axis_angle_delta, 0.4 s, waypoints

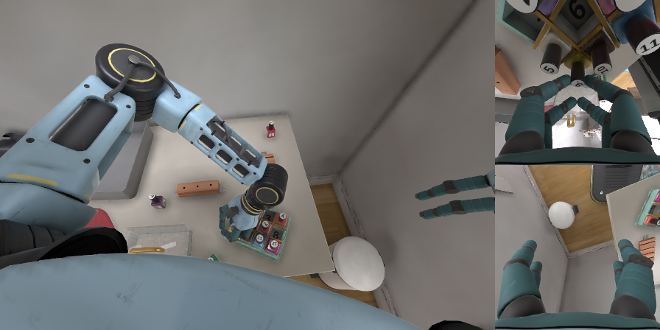R 317 -366 293, 0 0 -100, 0 100 0, 112, tips 19 -66 131, 19 66 131, -19 66 131, -19 -66 131. L 236 79 91, -29 41 -86, -82 -57 0, 15, tips 19 16 131, 19 -16 131, -19 -9 128, -19 7 128. Base. Camera 120 -13 640, 51 14 -85, 23 -97 -2

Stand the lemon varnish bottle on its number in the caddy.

right position: 0.0 0.0 0.0; rotation: 0.33 0.94 -0.08 0.1; thumb: 0.0 0.0 0.0; index: 0.0 0.0 0.0; middle: 0.0 0.0 0.0; ring: 0.0 0.0 0.0
left position: 0.1 0.0 -0.2; gripper: 2.3; thumb: 0.0 0.5 0.0; index: 0.0 -0.5 0.0; middle: 0.0 -0.6 0.1; ring: 0.0 0.5 0.1
base: 0.0 0.0 0.0
